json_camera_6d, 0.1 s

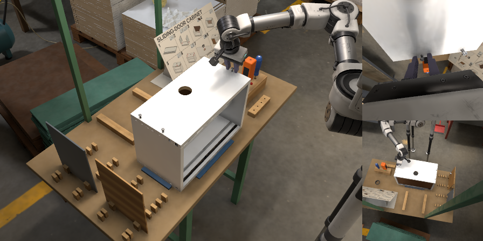R 195 -201 1334, 19 44 88, -83 -40 38, 24. Base. Camera 1114, 1 -69 -72
{"arm": {"position": [0.195, -0.201, 1.334], "rotation": [-0.523, 0.802, -0.290, -0.832, -0.405, 0.380], "gripper": 0.024}, "base": [0.000, 0.000, 0.000]}

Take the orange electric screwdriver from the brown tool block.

{"arm": {"position": [0.195, -0.203, 1.332], "rotation": [-0.522, 0.802, -0.290, -0.832, -0.404, 0.380], "gripper": 0.024}, "base": [0.000, 0.000, 0.000]}
